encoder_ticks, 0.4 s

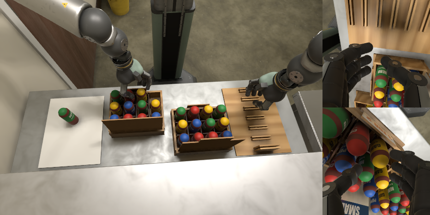R joints 74 55 -99 121 -63 -20 16, 420 -196 143, 10 17 -98, -69 72 5, 49, tips 0 -33 145, 23 30 147, 0 33 147, -23 30 146. L joints 95 36 -118 94 -69 10 -34, 500 230 171, -16 0 -99, 99 -2 -16, 15, tips 0 17 145, 23 -15 146, 0 -15 146, -23 -15 146. Torso joints 925. Base. Camera 767 -141 769, -39 4 -92, 8 100 1
2892,2677,917,3427,1335,1819,2233,49,0,-33,145,23,30,147,0,33,147,-23,30,146,3130,2457,701,3121,1262,2157,1661,15,0,17,145,23,-15,146,0,-15,146,-23,-15,146,925,0,0,2048

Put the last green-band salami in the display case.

2949,2798,918,3413,1325,1913,2121,48,0,-33,145,23,31,147,0,32,147,-23,32,146,3131,2458,701,3122,1261,2158,1661,15,0,17,145,23,-15,146,0,-16,146,-23,-15,146,924,0,0,2048
